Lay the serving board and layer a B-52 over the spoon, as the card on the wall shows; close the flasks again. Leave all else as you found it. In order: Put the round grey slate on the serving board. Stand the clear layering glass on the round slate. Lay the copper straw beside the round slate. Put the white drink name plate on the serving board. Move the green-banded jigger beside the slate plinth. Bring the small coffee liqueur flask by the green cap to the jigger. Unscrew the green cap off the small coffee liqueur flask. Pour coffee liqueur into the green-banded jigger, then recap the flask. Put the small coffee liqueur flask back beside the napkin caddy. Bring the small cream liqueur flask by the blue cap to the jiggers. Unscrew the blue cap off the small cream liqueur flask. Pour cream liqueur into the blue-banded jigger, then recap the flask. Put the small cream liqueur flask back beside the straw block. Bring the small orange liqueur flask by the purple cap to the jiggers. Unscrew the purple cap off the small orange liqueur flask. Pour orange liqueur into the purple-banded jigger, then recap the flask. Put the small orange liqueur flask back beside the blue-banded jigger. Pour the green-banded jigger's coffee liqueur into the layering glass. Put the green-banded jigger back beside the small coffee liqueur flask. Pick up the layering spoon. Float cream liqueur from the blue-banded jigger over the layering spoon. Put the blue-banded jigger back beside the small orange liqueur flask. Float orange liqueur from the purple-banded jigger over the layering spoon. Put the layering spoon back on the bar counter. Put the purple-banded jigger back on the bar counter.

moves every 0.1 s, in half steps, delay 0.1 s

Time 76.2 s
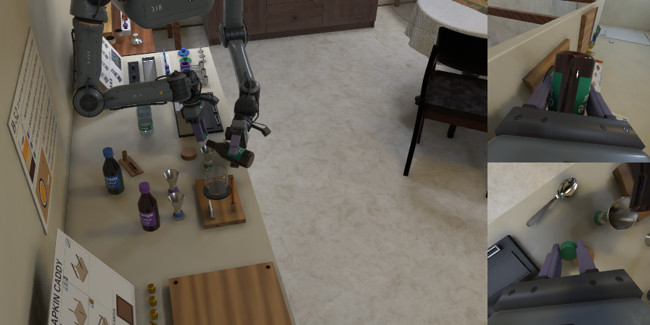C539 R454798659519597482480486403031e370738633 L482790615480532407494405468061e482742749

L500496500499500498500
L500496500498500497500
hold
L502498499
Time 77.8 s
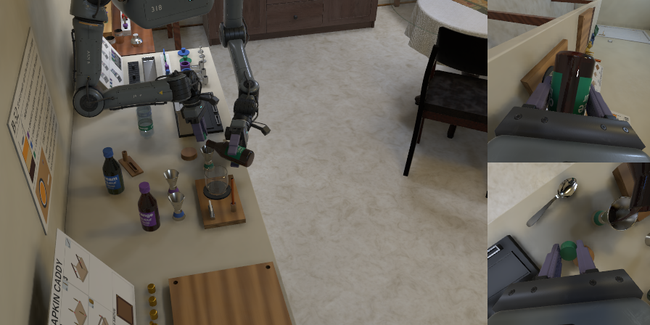C539 R454798659519597482480486403031e370738633 L482789615481531407491405470061e481742750

hold
hold
hold
hold
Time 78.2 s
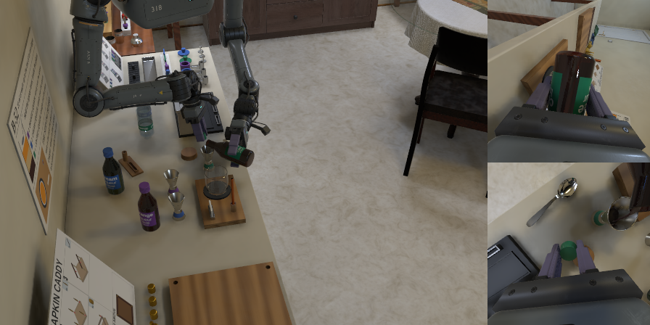C539 R454798659519597482480486403031e370738633 L482789615481531407491405470061e481742750

hold
hold
hold
L500498500499500498500
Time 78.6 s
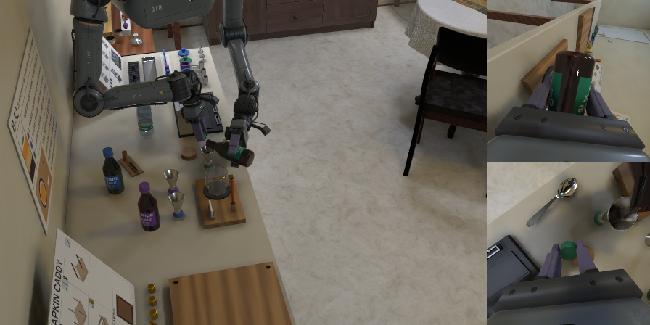C539 R454798659519597482480486403031e370738633 L482789615481531407491405470061e481742750

hold
hold
hold
hold
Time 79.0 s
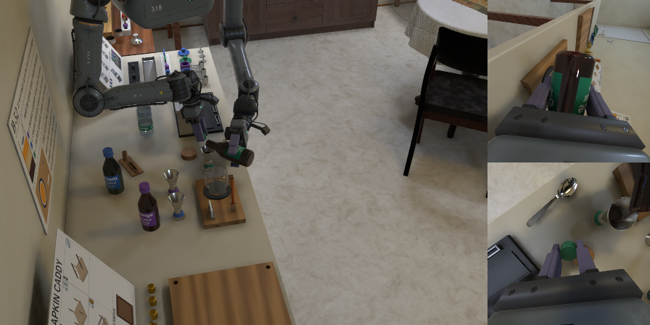C539 R454798659519597482480486403031e370738633 L482789615482531407490405470061e481742750

hold
L500500500501500502500
hold
hold
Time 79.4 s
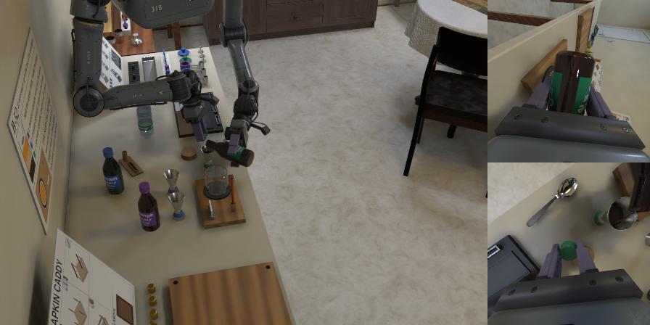C539 R454798659519597482480486403031e370738633 L482789615481531407491405470061e481742750

hold
hold
hold
hold
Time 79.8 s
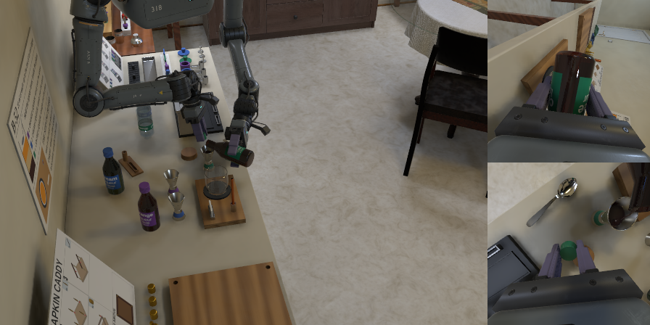C539 R454798659519597482480486403031e370738633 L482789615481531407491405470061e481742750

hold
hold
hold
hold
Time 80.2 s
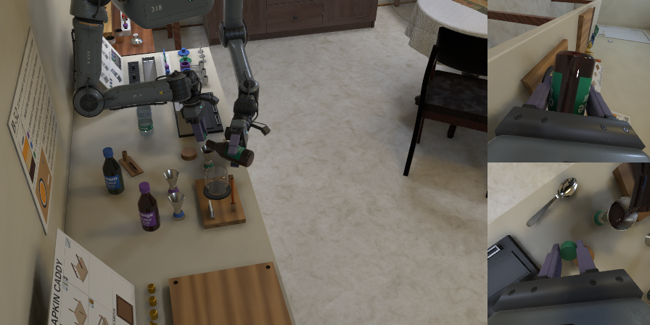C539 R454798659519597482480486403031e370738633 L482789615481531407491405470061e481742750

hold
hold
L500504500502500503500
L500510500506500510500
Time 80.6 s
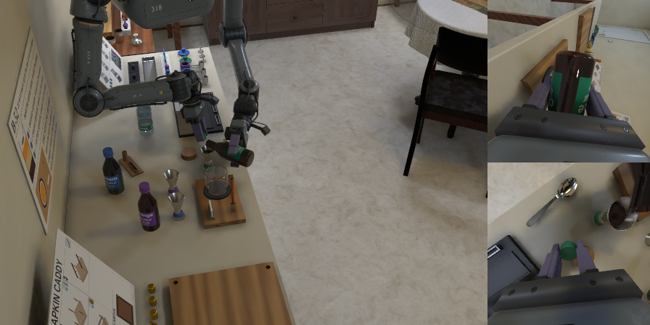C539 R454798659519597482480486403031e370738633 L482789615481531407491405470061e482742750

L500516500510500517500
L498518501511500521500e499504487
L497520502512500523500
L495520503514500522500
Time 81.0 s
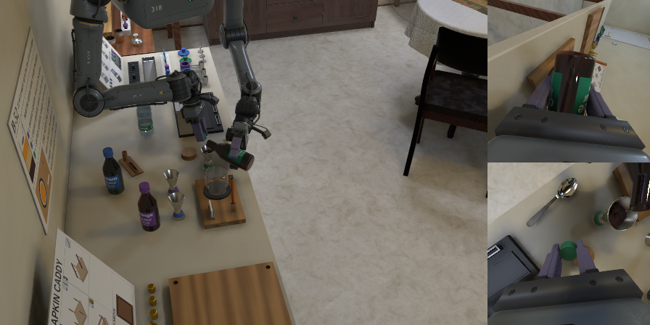C539 R454798659519597482480486403031e370738633 L482793615477535409504407463061e482742747

L497510502508500514500
hold
hold
hold
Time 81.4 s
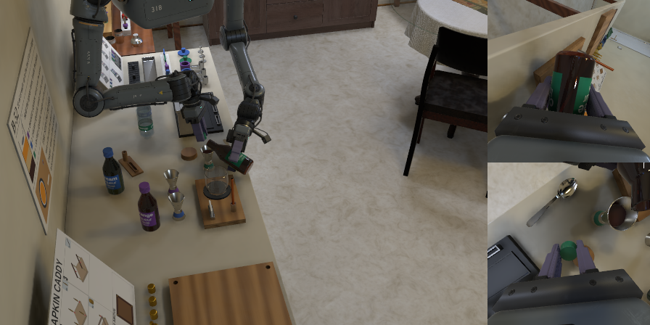C539 R454798659519597482480486403031e370738633 L481795616473538411512410458061e482743746

hold
hold
L502492499496500493500
L503486498491500485500
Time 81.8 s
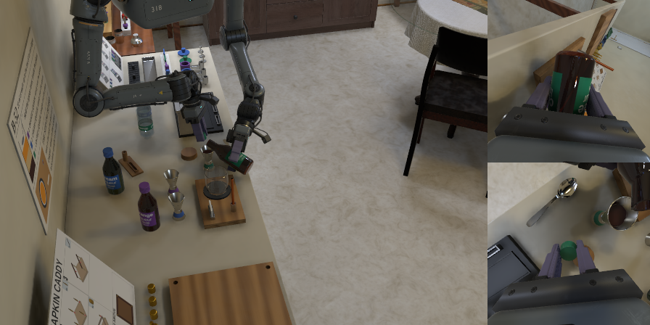C539 R454798659519597482480486403031e370738633 L481795616474538411511410458061e482743746

L503482498490500480500
L503480498490500480500
L503484498491500485500
L502488499493500488500
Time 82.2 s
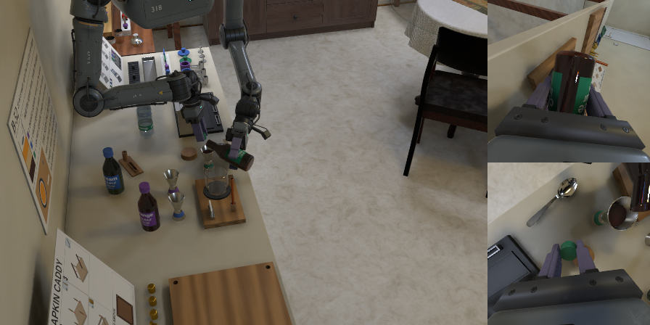C539 R454798659519597482480486403031e370738633 L482791615479534409498406465061e482742749

L500490500495500491500
L500492500
L500496500499500498500
hold
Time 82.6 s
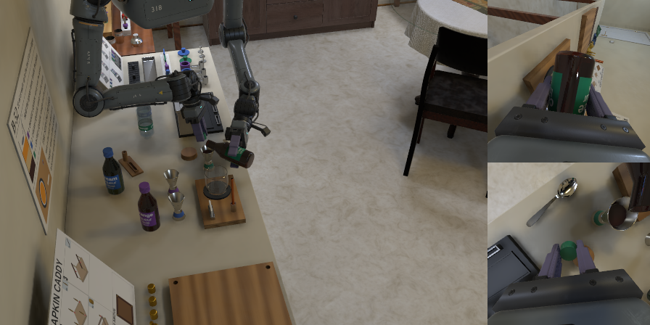C539 R454798659519597482480486403031e370738633 L482790615481533407493405468061e481742750

hold
hold
hold
L500504500503500505500
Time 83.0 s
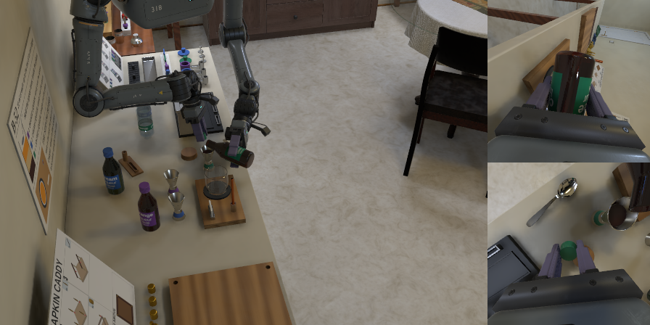C539 R454798659519597482480486403031e370738633 L482790615481533407493405468061e481742750

L500510500505500511500
L498516501509500518500
L497518502513500520500
L497520502514500522500
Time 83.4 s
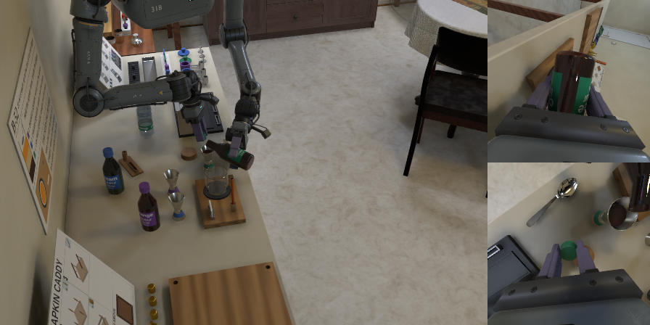C539 R454798659519597482480486403031e370738633 L482793616477535409503407463061e482742748

L497516502512500523500
L497508502507500515500
hold
hold
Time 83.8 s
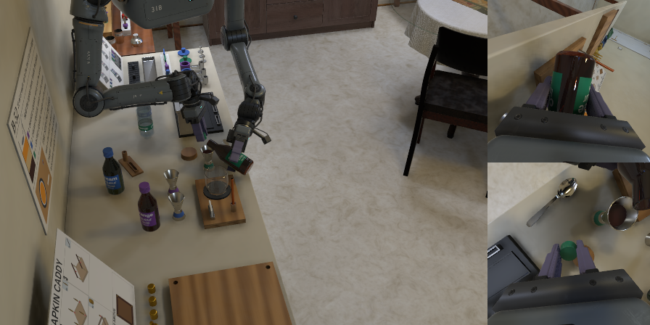C539 R454798659519597482480486403031e370738633 L481796616473538412515411457061e483743746

hold
hold
hold
hold
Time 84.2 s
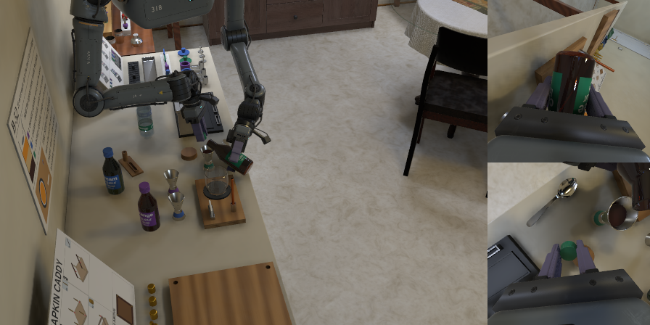C539 R454798659519597482480486403031e370738633 L481796616473538412514411457061e483743746

R506486499495498496500 L498502501502500503500
R513470494490496492500 L498504501505500509500e496500493
R525450487485494488500 L499502503509500515500e499502491
R535432481480492486500 L501500506512500523500
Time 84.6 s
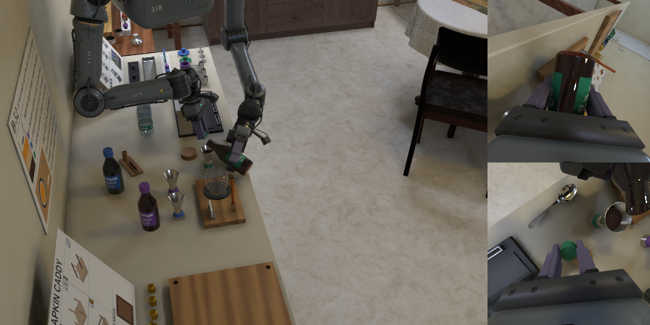C539 R456793659524595478481482403031e372737630 L481796616471539413519413454061e483743745

R546420476477490486500 L515490512511500529500
R550418474480490486500 L528476515510500531500
R554420469484488489500 L534468514510500531500
R556424465487486494500 L534470514510498531500
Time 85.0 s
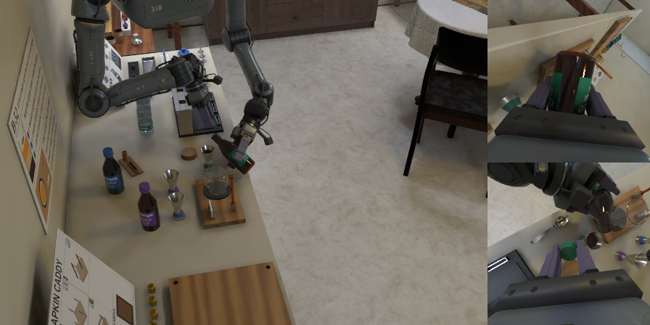C539 R466776653536587467486470406031e375740634 L484793619462539416537423447061e488743745

R559426466491486496500 L534472517510498531500
R559430466494486499500 L535470516510498531500
R558434464496486500500 L534468514509498530500
R550444467499486503500 L529472513507500526500
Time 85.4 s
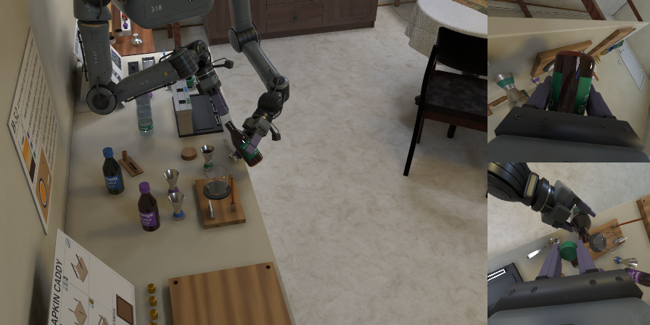C539 R479760645541585466496465407031e383744649 L492787623454535418555439443061e494743744

R536460475501488502500 L522480510504500521500e514500492
R523476484501492502500 L515488505503500512500
R509488492 L503494501501500506500
hold
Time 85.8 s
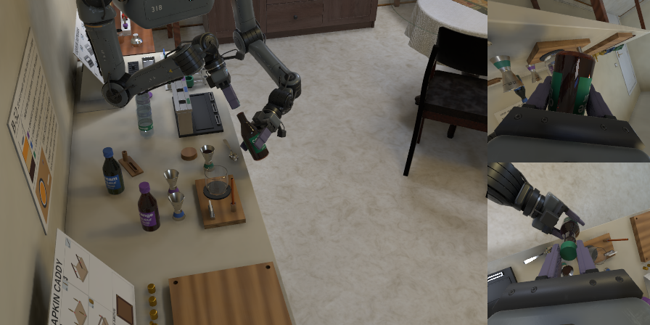C539 R486752641542586470504465406031e390744659 L496783624450532419563449441061e497743743

R500500500
hold
R502500499
R504502500500502507500
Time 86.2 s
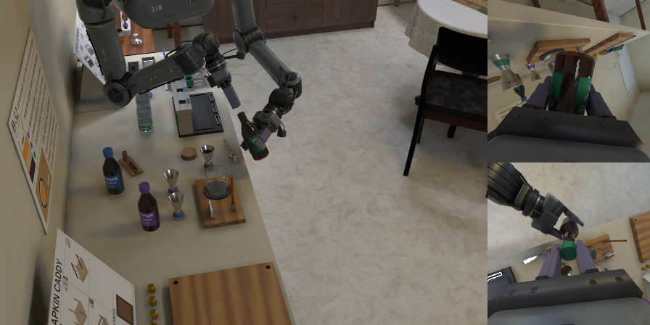C539 R486752640542586470504465406031e390744659 L496783624450531419563449441061e497743743

R508506498499504514500
R514508496499508522500
R517510494499512529500
R516512495499510524500
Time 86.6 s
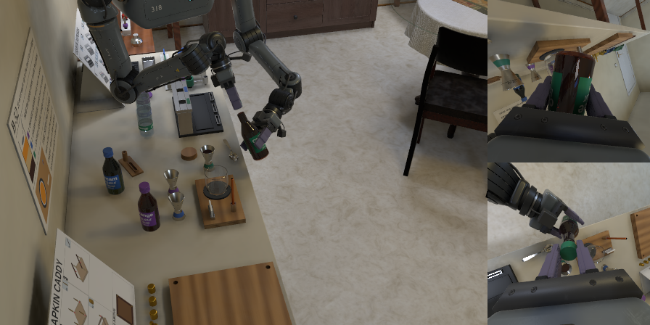C539 R488754640529590468504465406031e401743663 L496783624450531419563449441061e497743743

R509516495498504513500
R499516494e497500483
R491514494500498496500e480506482
R494510494501494486500e464508480
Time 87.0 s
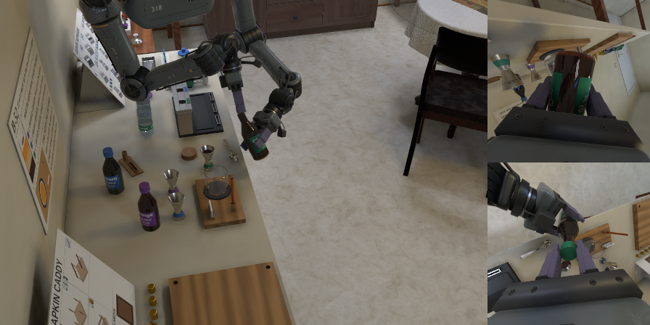C539 R490757639520592466504465406031e402743661 L496783624450531419563449441061e497743743

R498506497501492476500e454508467
R502504496502492473500
R503506498501490476500
R508510498501494486500
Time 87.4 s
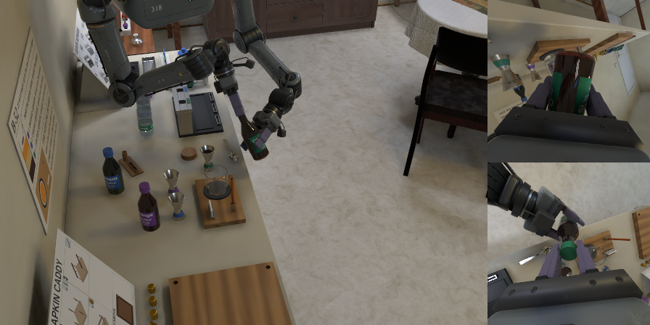C539 R489758638537587469503465406031e391743650 L496783624450531419563449441061e497743743

R511514495
R510510496
hold
hold
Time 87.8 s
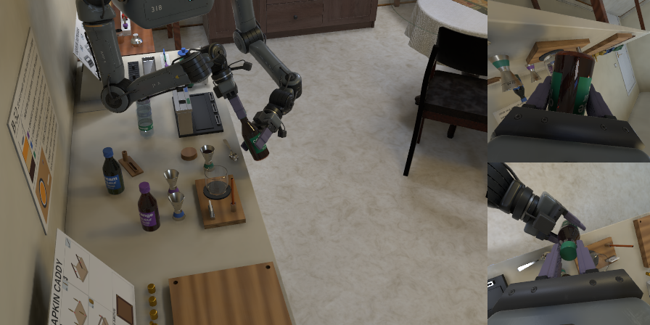C539 R491760637541586470504465406031e391743646 L497783624450532419563449441061e497743743

hold
R502502499511520491500
R502502499522546482500
R502502499532568476500
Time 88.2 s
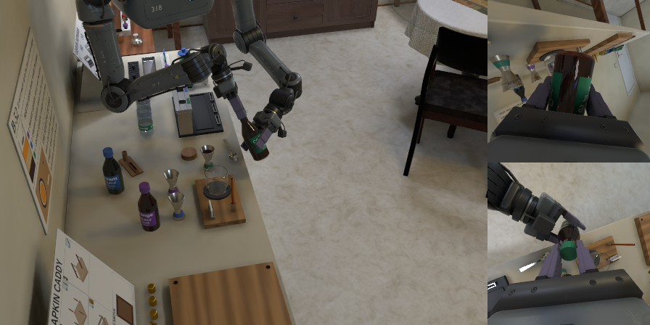C539 R491760637541586470492471405031e390742644 L497783625450532419563449441061e497743743

R502502499541582470500
R502502499543588467500
R502502499543590467500
R502502499546592467500
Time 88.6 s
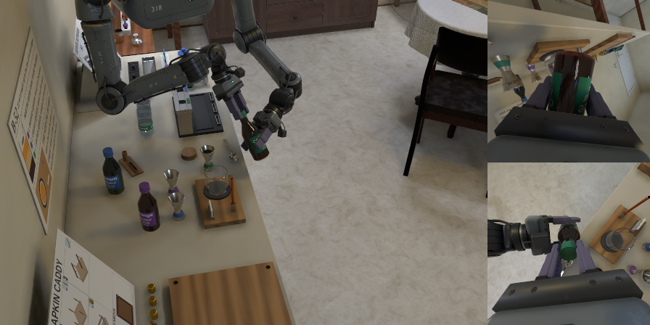C539 R491760637541586469434505425031e387741639 L497783624450532419563449441061e497743743

R503502501545592466500
R503502501545590466500
R503502501545590466500
R503502501545590466500
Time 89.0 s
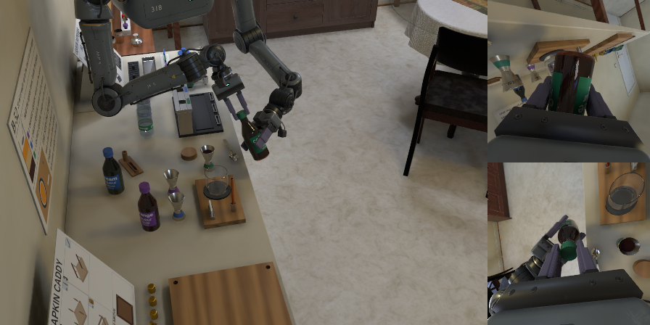C539 R491761637541586469409540491031e385740634 L497783625450532419563449441061e497743743

R504502500545590466500
R504502500545590466500
R504502500545590466500
R504502500544590464500
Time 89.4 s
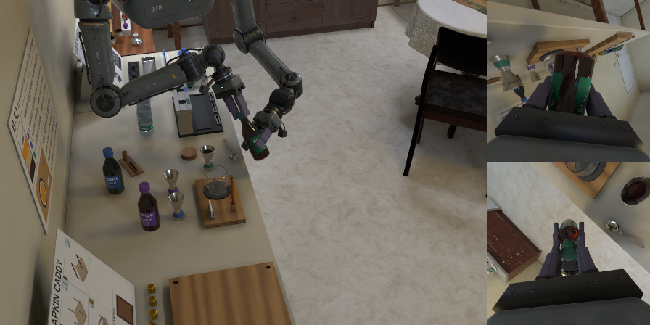C539 R491761637540586469440550562031e384739631 L497783624450532419563449441061e497743743

R504502500544590464500
R504502500544590464500
R504502500545592466500
R503502498545592466500e516492483
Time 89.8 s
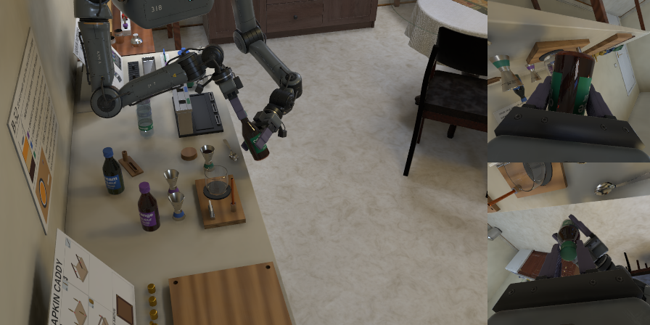C539 R491761637541586470508530595031e386737627 L497783624450532419563449441061e497743743

R504502500542592465500
R503500498542590465500
R503502498545590466500
R503502498543592467500
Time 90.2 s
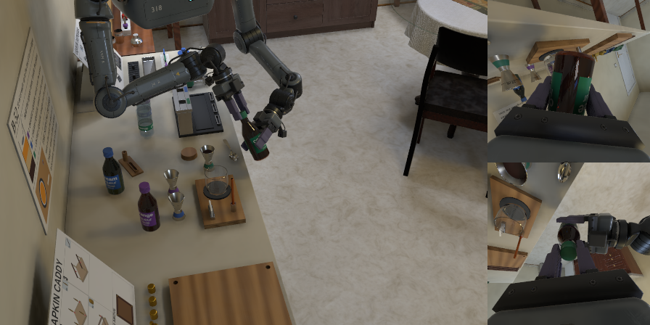C539 R491761637541586470571491570031e390735623 L497783624450532419563449441061e497743743

R504502500543592467500
R505502497542590465500
R503502498542590465500
R503502498543592467500
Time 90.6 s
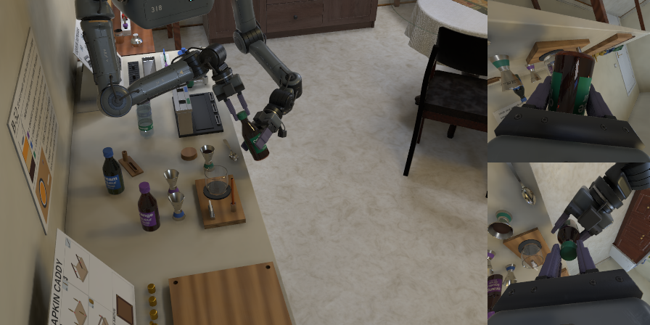C539 R491761637541586470591458502031e394732620 L497783624450532419563449441061e497743743

R503502498543592467500
R503502498543592467500e513496502
R502502499543590467500e501502506
R502502499543590467500e499504506
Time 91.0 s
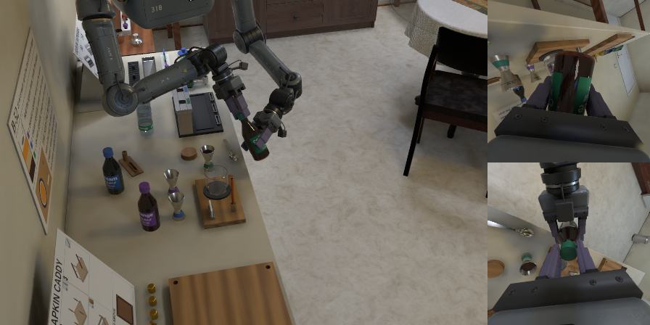C539 R491761637541586470555451432031e398730619 L497783624450532419563449441061e497743743

R502502499541588468500e499504506
R504502500531570474500
R503502501522548482500e502502503
R502502499515532486500
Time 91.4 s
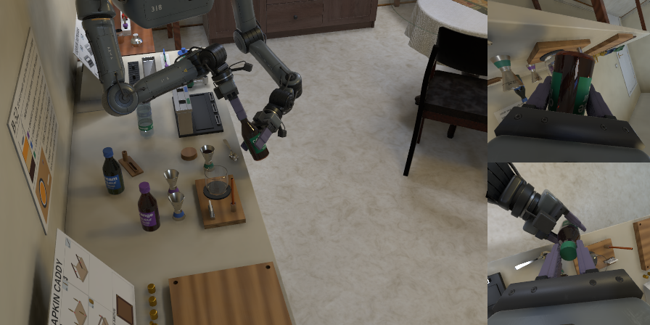C539 R491761637541586470499467406031e398730619 L496783624450532420562449440061e498743742

R502502499511522491500
R502502499507514496500
hold
R502502499503506498500
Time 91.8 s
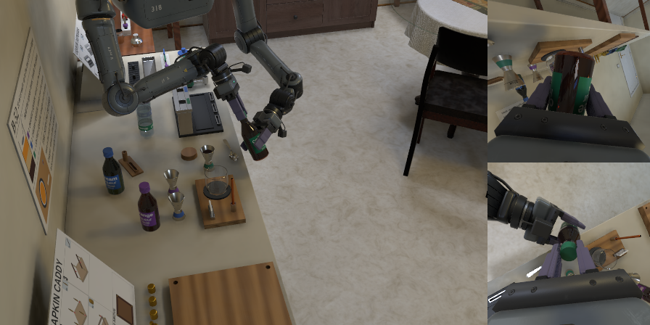C539 R491761637541586470488472405031e398730619 L496783625449533421562450439061e498743742

hold
L502496499497496502526
hold
hold
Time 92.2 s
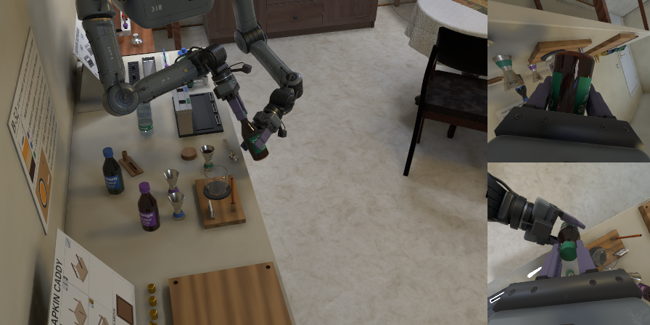C539 R491761637541586470487473405031e398730619 L496784624449533421562450439061e498743742

hold
hold
R501498502499500498500 L500500500500498500500
hold
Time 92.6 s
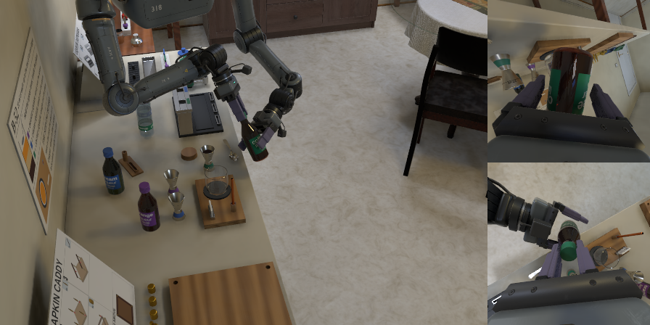C539 R491762637541586470485474405031e398731620 L496783624450531420563449441087e497743743

L500500500
R502496499
hold
hold
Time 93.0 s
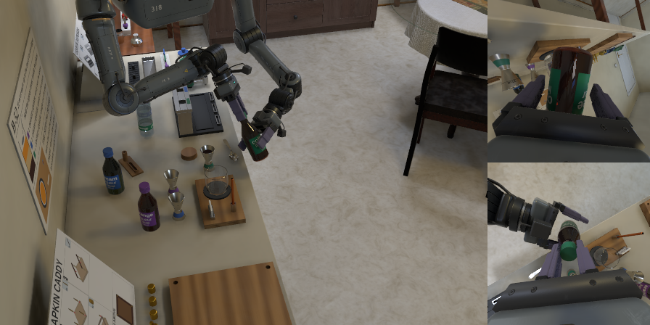C539 R491762637541586470485474405031e399730619 L496783624450532419563450441087e497743743

hold
hold
hold
L500502500
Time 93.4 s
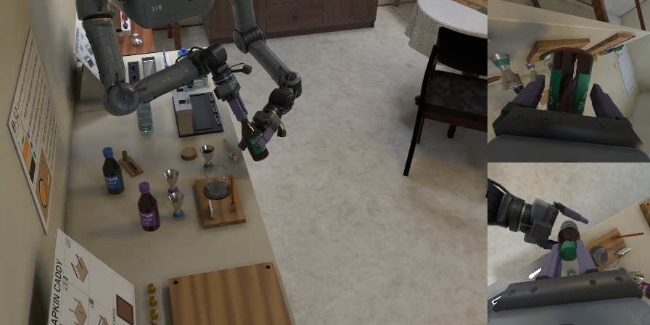C539 R491762637541586470485474405031e399730619 L496783624450532419563450441087e497743743

hold
hold
hold
L507494512
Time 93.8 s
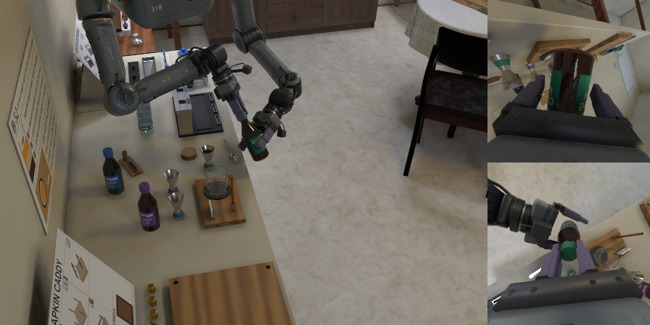C539 R491762637541586470485474405031e399730619 L496783624450532419563450441087e497743743

L517488527
L528484546
R501498497 L537478557
R503496486499504498500 L530480549
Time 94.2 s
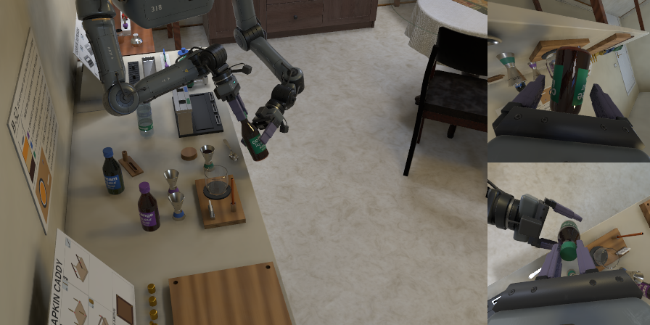C539 R491762637541586470485474405031e398731620 L501780632450532419563450441087e499741750

R507494470498508501500 L522486531
R513488441498512501500 L511494514
R517482417498518501500
R513482407500522500500
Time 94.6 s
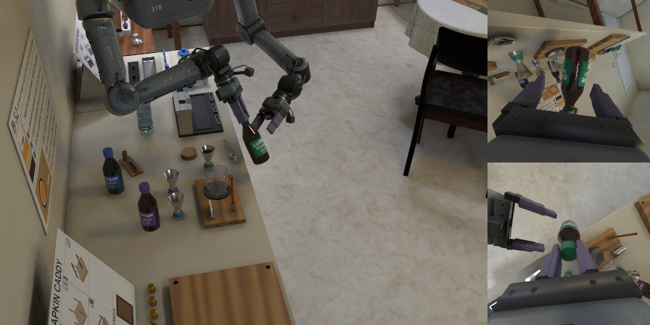C539 R494760627538587467478474406031e400730620 L505778638450532419563450441087e500739754

R512480401500522500500
R507482400503522501500
R504482399503522501500
R499486400503522501500
